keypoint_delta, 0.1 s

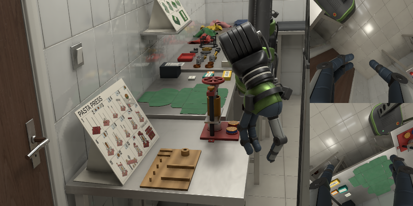R 490 411 2115, -5 100 -6, -58 -8 -81, 126, tips 0 -75 146, 12 74 147, -12 74 147. L 204 412 857, 0 100 0, 49 0 -87, 36, tips 0 27 145, 12 -26 146, -12 -26 147. Base. Camera 1522, -2 32 95, 100 7 0

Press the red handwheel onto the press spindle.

R544499536524491501494510524t500500500i500500500m500500500 L500500500502500497498500504t500499500i500500500m500500500 B500500500
